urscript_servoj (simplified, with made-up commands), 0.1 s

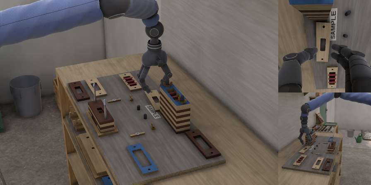R joints 104 16 -120 80 -66 18 -18, 882 -49 98, -1 1 -100, -99 11 1, 42, tips 0 -33 177, 15 31 178, -15 31 178. Torso joints 737. Base. Camera 200 -1721 1025, 30 83 -47, 93 -36 -3
servoj([1.8182, 0.2707, -2.0970, 1.4044, -1.1506, 0.3160, -0.3219])
rq_move(185)
set_thumb([0.000, -0.033, 0.177])
set_index([0.015, 0.031, 0.178])
set_middle([-0.015, 0.031, 0.178])
set_torso([0.737])
set_base([0.000, 0.000, 0.0000])

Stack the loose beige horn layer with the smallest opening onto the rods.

servoj([1.7991, 0.2694, -2.1002, 1.3994, -1.1338, 0.2893, -0.3202])
set_thumb([0.000, -0.033, 0.176])
set_index([0.015, 0.032, 0.178])
set_middle([-0.015, 0.032, 0.178])
set_base([0.000, 0.000, 0.0003])
